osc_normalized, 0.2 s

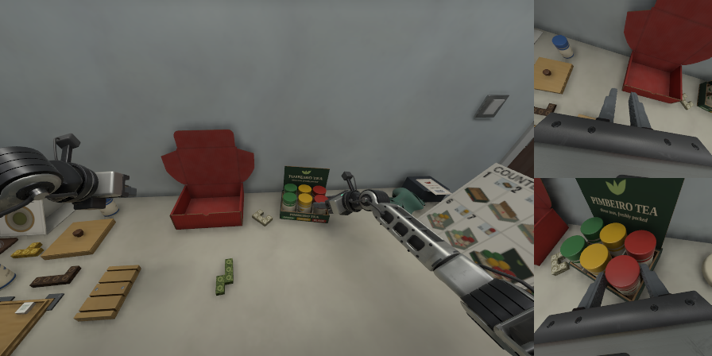R 620 -296 887, 71 34 -62, 43 -90 0, 60. L 522 301 1075, 70 1 -71, 1 -100 0, 22. Base. Camera 128 -11 1359, 82 -11 -56, -13 -99 0

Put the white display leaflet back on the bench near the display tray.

[0.000, 0.001, 0.045, 0.000, 0.000, 0.000, -0.09, 0.000, 0.000, 0.000, 0.000, 0.000, 0.000, 0.60, 0.000, 0.000, 0.000]
